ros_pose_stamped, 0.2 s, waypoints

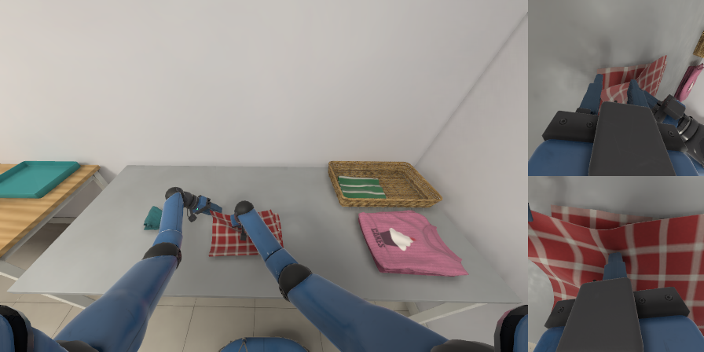R 611 123 818, 29 20 -94, 34 -93 -9, 0. L 667 247 855, 17 -64 -75, -4 -76 65, 44. Base. Head 0 42. Camera 112 -1 1601, 74 0 -67, 0 -100 0
right_pose: {position: {x: 0.6115, y: 0.1235, z: 0.8180}, orientation: {x: -0.970, y: -0.165, z: -0.163, w: 0.076}}
right_gripper: {position: 0.0000}
left_pose: {position: {x: 0.6670, y: 0.2466, z: 0.8549}, orientation: {x: 0.934, y: 0.012, z: 0.088, w: 0.345}}
left_gripper: {position: 0.0438}
base: {forward: 0.0000, left: 0.0000, turn_left: 0.000}
head: {pan: 0.000, tilt: 0.734}

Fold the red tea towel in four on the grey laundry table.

right_pose: {position: {x: 0.6097, y: 0.1213, z: 0.8097}, orientation: {x: -0.971, y: -0.164, z: -0.157, w: 0.073}}
left_pose: {position: {x: 0.6685, y: 0.2490, z: 0.8549}, orientation: {x: 0.935, y: 0.014, z: 0.088, w: 0.344}}
left_gripper: {position: 0.0443}
base: {forward: 0.0000, left: -0.0001, turn_left: 0.000}
head: {pan: 0.000, tilt: 0.736}
